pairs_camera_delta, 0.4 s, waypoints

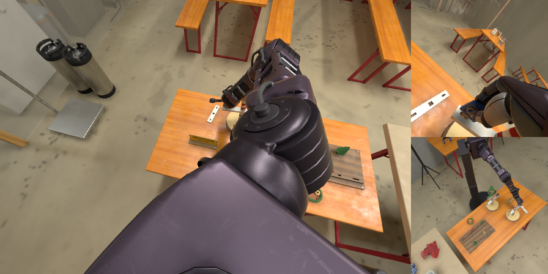R 113 -175 877, 1 38 92, 22 -90 37, 1, tips 12 32 104, 19 46 105, 5 46 105, -9 36 47, -18 35 43. Base. Head -50 65. Camera 908, 0 -42 -91

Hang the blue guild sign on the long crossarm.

position x=+1 y=-3 z=-7 rotation rx=+0.0 ry=+0.0 rz=+0.0 grip=-1 thumb thumb_x=+1 thumb_y=+14 thumb_z=-5 index index_x=-1 index_y=-8 index_z=-3 middle middle_x=+0 middle_y=-7 middle_z=-4 ring ring_x=+0 ring_y=+0 ring_z=+0 little little_x=+0 little_y=+0 little_z=+0 | base forward=+0 left=+0 turn_left=+0.0 | head pan=+0.1 tilt=+0.0
